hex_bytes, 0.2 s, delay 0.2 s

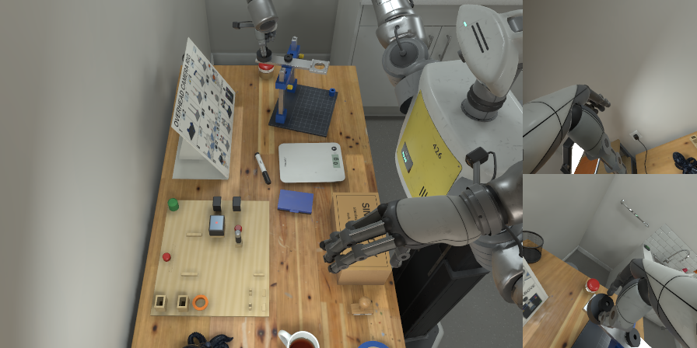R 6 979 1259, 4 100 -1, 9 1 100, 20, tips 14 25 134, 17 75 135, 7 47 81, -11 44 71. L 144 570 280, -48 87 -11, 86 49 15, 104, tips 9 10 133, 25 -112 135, 6 -113 135, -11 -113 131. Base. Camera 1229, 0 81 59, 100 0 0

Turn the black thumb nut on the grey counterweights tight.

8037F8804809810391D048008008008008008008008008008008008007FB8047FE800800800000800800800800800800800800800800800800800800800
